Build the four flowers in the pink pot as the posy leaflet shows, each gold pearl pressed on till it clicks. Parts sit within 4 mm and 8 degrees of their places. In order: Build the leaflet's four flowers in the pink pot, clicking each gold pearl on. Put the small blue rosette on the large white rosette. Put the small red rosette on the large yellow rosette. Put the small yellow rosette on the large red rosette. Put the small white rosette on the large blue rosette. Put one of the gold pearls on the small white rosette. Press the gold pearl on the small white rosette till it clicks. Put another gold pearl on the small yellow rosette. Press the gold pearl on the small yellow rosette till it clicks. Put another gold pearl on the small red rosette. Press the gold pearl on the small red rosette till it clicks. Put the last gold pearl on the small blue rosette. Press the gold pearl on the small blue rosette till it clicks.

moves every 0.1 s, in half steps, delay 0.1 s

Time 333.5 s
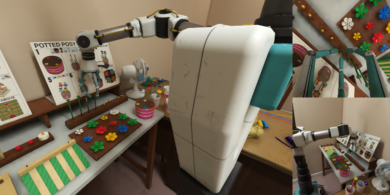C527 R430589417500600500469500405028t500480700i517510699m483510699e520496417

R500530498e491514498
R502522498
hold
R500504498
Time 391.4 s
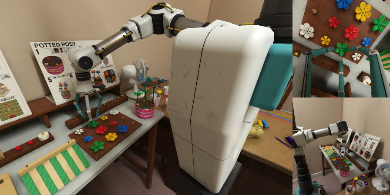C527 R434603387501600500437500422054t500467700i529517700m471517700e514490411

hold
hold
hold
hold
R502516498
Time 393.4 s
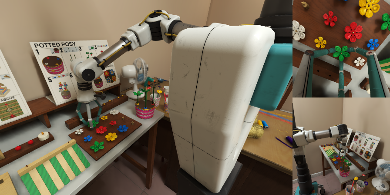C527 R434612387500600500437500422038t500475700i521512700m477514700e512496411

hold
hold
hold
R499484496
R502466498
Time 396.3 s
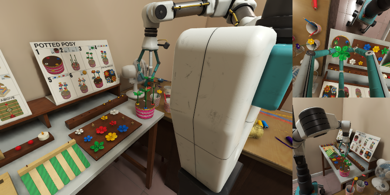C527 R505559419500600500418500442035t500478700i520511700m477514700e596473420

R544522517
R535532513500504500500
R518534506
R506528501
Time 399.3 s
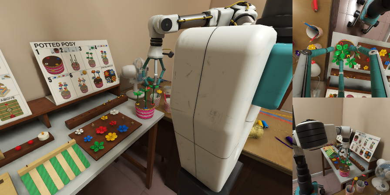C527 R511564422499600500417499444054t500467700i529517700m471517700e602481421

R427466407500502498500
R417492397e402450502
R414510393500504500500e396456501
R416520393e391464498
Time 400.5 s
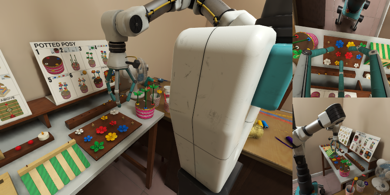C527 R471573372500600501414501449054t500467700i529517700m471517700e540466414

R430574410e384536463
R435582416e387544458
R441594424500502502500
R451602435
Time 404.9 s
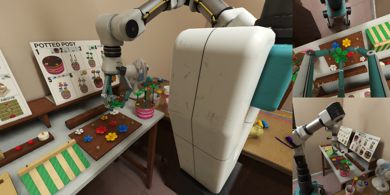C527 R473571374499600500400499500035t500477700i523514700m481511700e551461414

R579448596502532498500e631498519
R579454596502526498500e628508516
R571462587502518498500e613516513
R560472571e592518509
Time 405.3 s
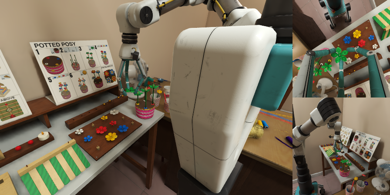C527 R487562391499600500402499519035t500477700i523514700m481511700e573461417

R538484543
R518492519
hold
hold
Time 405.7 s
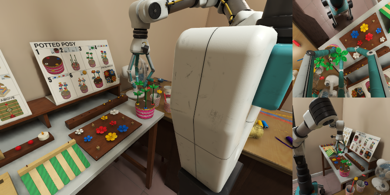C527 R494560399500600500402500522035t500477700i523514700m481511700e580463418

hold
R513498514
R527502531
R540504547
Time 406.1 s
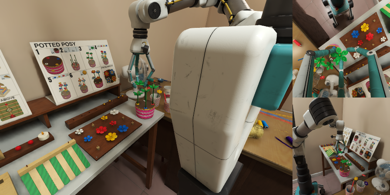C527 R494560400500600500402500522035t500477700i523514700m481511700e582464418

R543510548
R534518536e546528507
R521526520e526520507
R508526509e511514506
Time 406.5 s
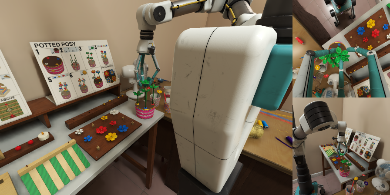C527 R501562408500600500402500522035t500477700i523514700m481511700e590469420

R500522500e506512507
R500520498e503512505
R499518496e506512507
R500518498e503510505
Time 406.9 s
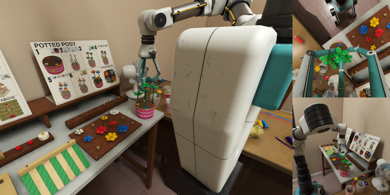C527 R502567409500600500402500522035t500477700i523514700m481511700e589470420

R499518496
R499518496
R499516496
R500510498
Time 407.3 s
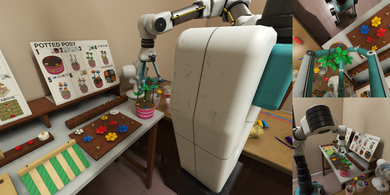C527 R502570409500600500402500522035t500477700i523514700m481511700e588471421

hold
R501500496
hold
hold
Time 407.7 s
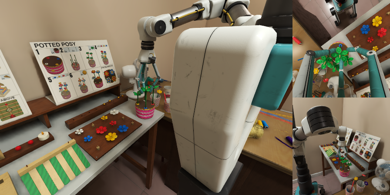C527 R502571409500600500402500522035t500477700i523514700m481511700e588472421

R500498498
hold
Rt500494500i506503500m494503500
hold
Rt500494500m494503500
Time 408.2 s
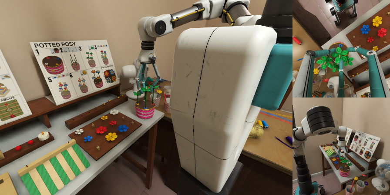C527 R502571409500600500402500522037t500476700i524514700m480512700e588472421

Rt500494500m495503500
hold
hold
hold
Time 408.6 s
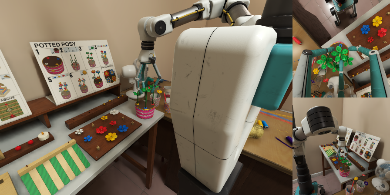C527 R502571409500600500402500522053t500467700i529517700m472516700e588472421

hold
hold
hold
R499462496
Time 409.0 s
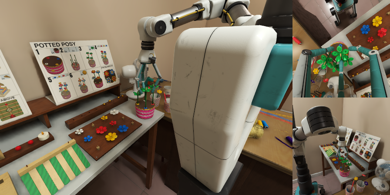C527 R502571409500600500402500522053t500467700i529517700m472516700e588472421

R495428497
R469414500500496502500e490466484
R440430505500492500500
R408474509500486500500
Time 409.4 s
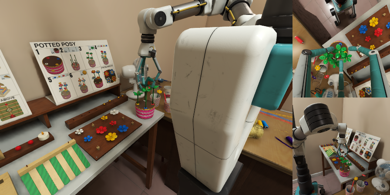C527 R501563409500600500402500521053t500467700i529517700m472516700e589468420

R392518512500482498500
R390552511500478500500
R394570512500476502500e391530515
R402582510500474502500e397540514
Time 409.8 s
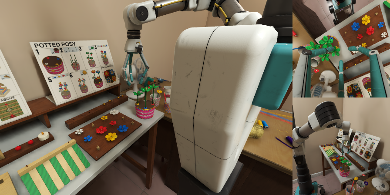C527 R481564412501600500400501510053t500467700i529517700m472516700e566468421

R408590509500472502500e404548512
R418600509500474502500e409562513
R426606507502476502500e416564509
R438610507502480502500e426570509
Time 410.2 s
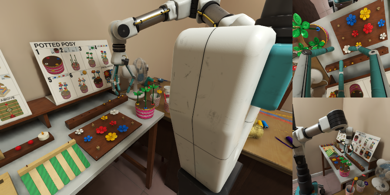C527 R466580414501600499400501494053t500467700i529517700m472516700e549477423

R450612504502484502500e436570507
R466604503500490502500e452562506
R480590500
R491556498
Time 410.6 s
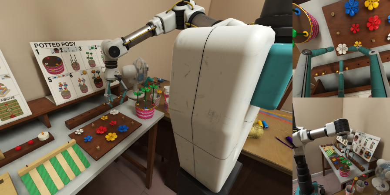C527 R457600415501600500401501485053t500467700i529517700m472516700e538487423

R497526496
hold
hold
hold
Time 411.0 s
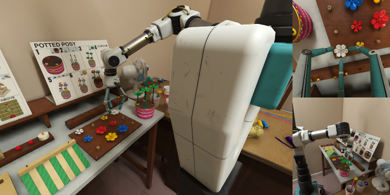C527 R457605415500600500401500485053t500467700i529517700m472516700e538489424

R502516498
R502534498
R502540498
R500532498
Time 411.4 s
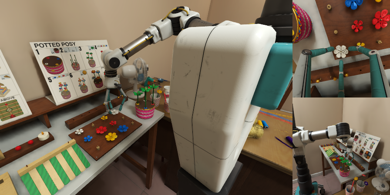C527 R457609415500600500401500485053t500467700i529517700m472516700e537492424

R499518496
hold
hold
hold
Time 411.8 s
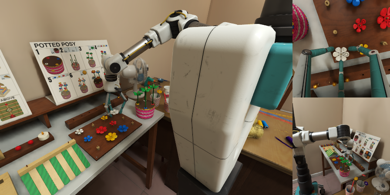C527 R457612415500600500401500485053t500467700i529517700m472516700e536494424

Rt500508500i492496500m507496500
hold
Rt500507500
hold
hold
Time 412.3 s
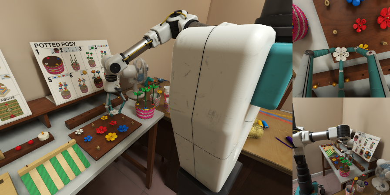C527 R457612415500600500401500485037t500475700i521513700m478512700e536494424

hold
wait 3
R502484498
R502466498e510478498
R502436498500498502500
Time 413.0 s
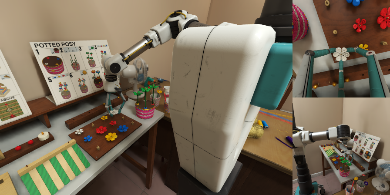C527 R457611415500600500401500485037t500475700i521513700m478512700e537493424

R502410498500496500500
R506386499500496500500
R513372501500494500500e540440494
R522366506500492500500e547436492
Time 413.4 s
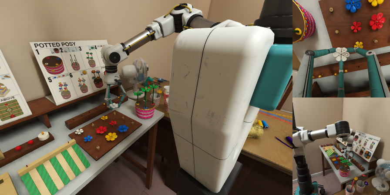C527 R457596416499600500401499483037t500475700i521513700m478512700e542483423

R533364509500490498500e558438492
R546372515500488498500e566448494
R561382520500488498500e579456498
R581402528500490498500e597470502
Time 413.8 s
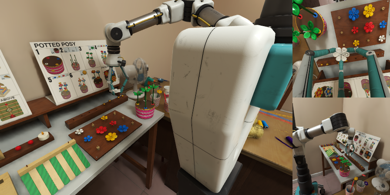C527 R463573418499600500403499477037t500475700i521513700m478512700e554473422

R599424534500490498500e609484506
R615460541500492498500e620502507
R619490542502494498500
R608514539
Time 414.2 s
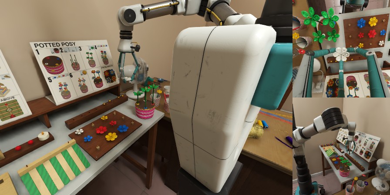C527 R478562423499600500404499472037t500475700i521513700m478512700e569471423

R586526531
R553522518
hold
R506502499
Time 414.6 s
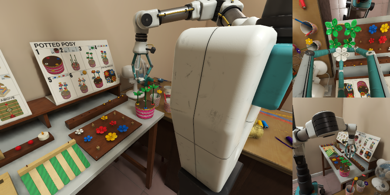C527 R495566430500600500404500470037t500475700i521513700m478512700e585476424

R499498496500500500500
hold
hold
hold
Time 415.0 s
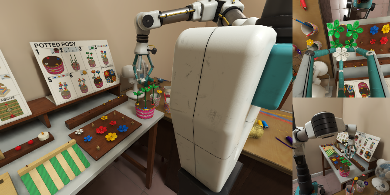C527 R495566430500600500404500470037t500475700i521513700m478512700e585476424

R519510504
R535524509500498500500
R539540510e537524502
R530546506
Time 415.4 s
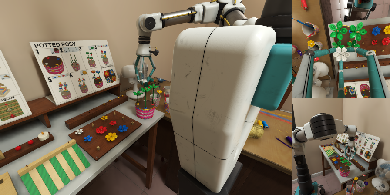C527 R499569431499600500405499470037t500475700i521513700m478512700e590479424

R515544503
R506536499
R502526498
R499520496e504524507
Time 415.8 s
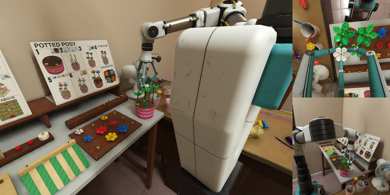C527 R501577432500600500405500470037t500475700i521513700m478512700e591482425

R499512496
hold
hold
hold
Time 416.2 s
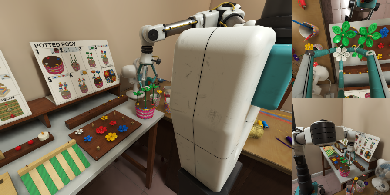C527 R501578432500600500405500470037t500475700i521513700m478512700e591484426

hold
hold
hold
Rt500496500i504502500m496502500
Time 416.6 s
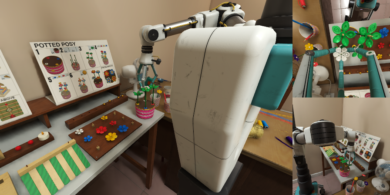C527 R501578432500600500405500470037t500475700i521513700m478512700e591484426

hold
hold
Rt500498499m498502499
Rm500501500
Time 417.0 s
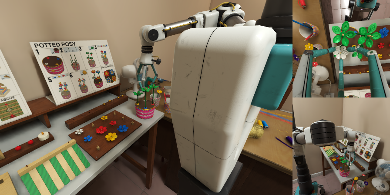C527 R501578432500600500405500470045t500471700i525515700m475514700e591484426

hold
hold
Rt500501501
hold
hold
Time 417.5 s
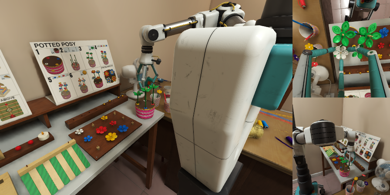C527 R501578432500600500405500470045t500471699i525515700m475515700e591484426

hold
hold
R499460494
R495422487500498500500
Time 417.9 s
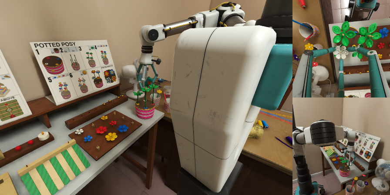C527 R501577432500600500405500470045t500471700i525515700m475515700e591484426

R480400463500496500500
R466404434500494500500e474448485
R450430406500494498500
R440454390500492500500
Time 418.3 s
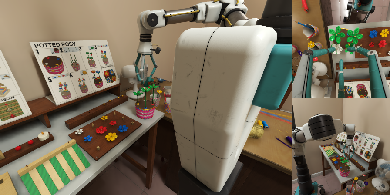C527 R496562423499600500406499467045t500471700i525515700m475515700e587475423

R434482381500490500500e425462491
R434502379500488500500e416468491
R434518379500488500500e408474491
R436532379498488500500e404484492
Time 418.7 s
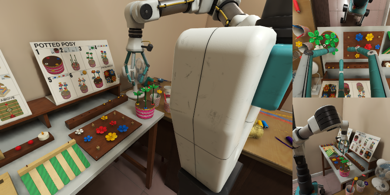C527 R485561403500600501408500461045t500471700i525515700m475515700e572468421

R436544383498486500500
R440556388498486500500
R443568393498486500500
R446576401498488502500e395522485
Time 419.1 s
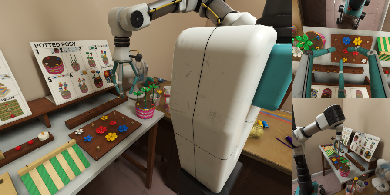C527 R474570384501600501411501454045t500471700i525515700m475515700e552468419

R450588408500490502500
R456598417500492502500
R465612432498492502500
R472618447498494502500e419568493
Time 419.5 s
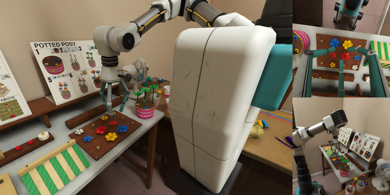C527 R466587369500600501414501449045t500471700i525515700m475515700e533474416

R482612465e438564497
R489594478e454554497
R496560489e478538503
hold
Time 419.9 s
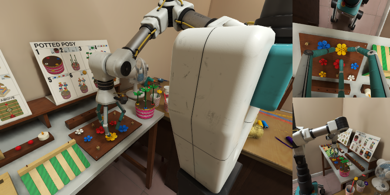C527 R464604365500600500415500448045t500471700i525515700m475515700e524484415

hold
R502500498500498500500
hold
hold
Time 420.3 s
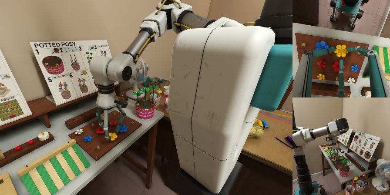C527 R464605365500600500415500447045t500471700i525515700m475515700e524485415

hold
R501516496
R502534498
R502540498
R500532498
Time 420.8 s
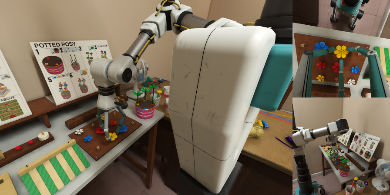C527 R464609365500600500415500447045t500471700i525515700m475515700e522488416

R502520498
hold
hold
hold
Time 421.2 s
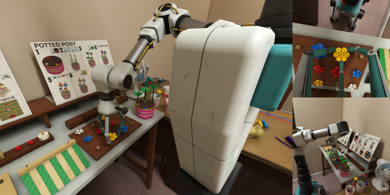C527 R464612365500600500415500447045t500471700i525515700m475515700e522490416

hold
Rt500504500i496498500m504497500
hold
hold
hold
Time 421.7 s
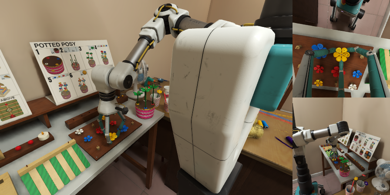C527 R464612365500600500415500447036t500475700i521513700m479512700e522490416

hold
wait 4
R500484498
R500464498
R502436502500502500500
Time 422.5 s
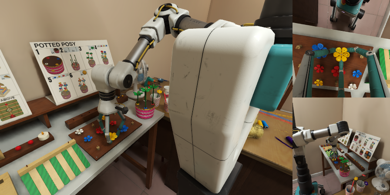C527 R464610365500600500415500447036t500475700i521513700m479512700e522488416

R506412507e537442500
R512392520500506500500e556430503
R518380535500508500500e573430507
R525380552500512500500e591438514
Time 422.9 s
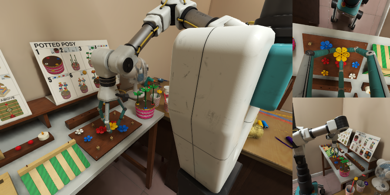C527 R466593368499600500414499449036t500475700i521513700m479512700e531477416

R532386567500514498500e599448516
R539396578500514498500e605456515
R542402585502516498500
R546410593502516498500
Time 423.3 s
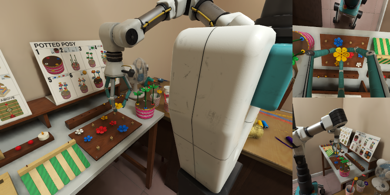C527 R472575382499600500410499457036t500475700i521513700m479512700e549469419

R547416598502514498500
R550424602500512500500
R551432606500508500500e598502508
R554440609502506500500e591506505
